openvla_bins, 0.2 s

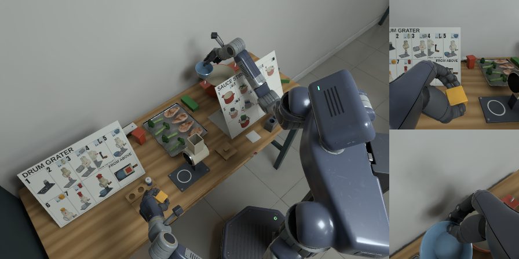R 56 -345 1407, -65 50 57, 17 -64 75, 0, tips 15 40 124, 23 51 126, 6 53 125, -10 43 56, -22 42 51. L -126 253 1013, 24 -7 97, 80 59 -15, 31, tips 16 -22 124, 24 -69 126, 6 -69 125, -10 -43 55, -22 -42 51. Base. Camera 1173, -1 -59 -81

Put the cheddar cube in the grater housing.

99 125 118 125 120 113 0 128 128 128 128 128 128 128 128 128 128 128 128 128 128 128 128 128 128 128 128 128 44 128 128 128 128 128 128 128 129 128 128 128 128 128 128 128 128 128 128
